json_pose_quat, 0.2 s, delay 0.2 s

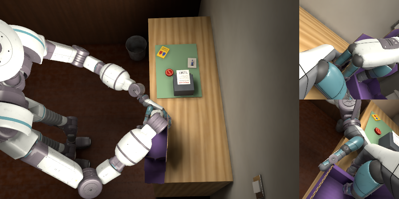R 698 -55 835, 9 -21 -97, 5 98 -20, 9, tips 21 39 154, 30 68 155, 6 68 155. L 691 -57 841, -2 -97 -23, -100 1 5, 119, tips 20 14 152, 30 -127 154, 6 -126 155. Base. Camera 687 -597 2393, -2 42 -91, 100 -2 -3
{"right": {"position": [0.698, -0.055, 0.835], "rotation": [0.045, 0.021, 0.993, -0.103], "gripper": 0.009, "thumb": [0.021, 0.039, 0.154], "index": [0.030, 0.068, 0.155], "middle": [0.006, 0.068, 0.155]}, "left": {"position": [0.691, -0.057, 0.841], "rotation": [0.456, 0.563, -0.546, 0.421], "gripper": 0.119, "thumb": [0.020, 0.014, 0.152], "index": [0.030, -0.127, 0.154], "middle": [0.006, -0.126, 0.155]}, "base": [0.000, 0.000, 0.000]}

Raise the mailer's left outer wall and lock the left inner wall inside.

{"right": {"position": [0.698, -0.056, 0.834], "rotation": [0.044, 0.022, 0.993, -0.104], "gripper": 0.000, "thumb": [0.024, 0.066, 0.144], "index": [0.029, 0.054, 0.149], "middle": [0.007, 0.061, 0.151]}, "left": {"position": [0.692, -0.057, 0.840], "rotation": [0.457, 0.564, -0.545, 0.420], "gripper": 0.105, "thumb": [0.020, -0.004, 0.156], "index": [0.030, -0.117, 0.157], "middle": [0.006, -0.116, 0.156]}}
